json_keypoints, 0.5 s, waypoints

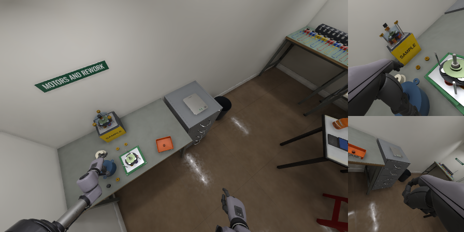R 231 -251 246, 0 -1 -100, 100 0 0, 0, tips 32 78 94, 26 110 121, 5 41 64, -11 37 59, -27 36 54. L 198 496 124, 0 0 -100, -76 -65 0, 96, tips 17 10 124, 28 -128 112, 5 -130 119, -11 -40 66, -27 -38 60. Base. Camera 223 21 1019, 47 15 -87, 31 -95 0
{"right": {"points": [231.5, -250.4, 365.9, 221.1, -251.1, 245.9, 241.1, -251.0, 245.8], "thumb": [32.5, 78.2, 94.3], "index": [26.4, 109.7, 121.3], "middle": [5.0, 40.6, 63.9], "ring": [-11.2, 37.4, 58.7], "little": [-26.9, 36.3, 54.3]}, "left": {"points": [197.9, 496.7, 243.7, 154.1, 458.5, 123.8, 242.0, 534.1, 123.6], "thumb": [16.8, 10.4, 123.6], "index": [28.4, -128.1, 112.0], "middle": [5.0, -130.0, 119.2], "ring": [-11.3, -39.7, 66.0], "little": [-27.0, -37.5, 59.6]}, "base": [0.0, 0.0, 0.000]}

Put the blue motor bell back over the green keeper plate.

{"right": {"points": [231.6, -250.3, 365.9, 221.2, -251.0, 245.9, 241.2, -250.9, 245.9], "index": [26.8, 109.8, 121.3], "middle": [5.0, 40.1, 64.1], "ring": [-11.1, 37.9, 58.4], "little": [-26.6, 36.3, 54.2]}, "left": {"points": [179.6, 516.0, 242.6, 156.2, 463.3, 122.5, 203.5, 569.2, 122.8], "thumb": [16.8, 10.6, 124.1], "index": [28.4, -131.0, 109.2], "middle": [5.0, -129.7, 118.7], "ring": [-11.4, -39.7, 66.0], "little": [-27.3, -37.5, 59.6]}}
